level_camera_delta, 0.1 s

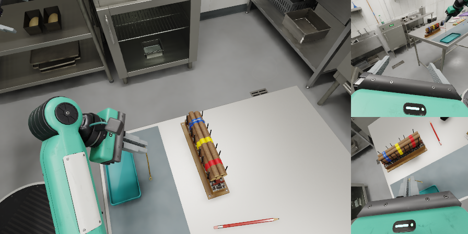R -96 504 238, 62 78 10, 0 13 -99, 7. L -547 442 709, 95 25 -18, -27 41 -87, 110. Camera 1518, -2 84 54, 100 3 0

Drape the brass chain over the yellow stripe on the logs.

R503471492494480486493 L500500500500500500500
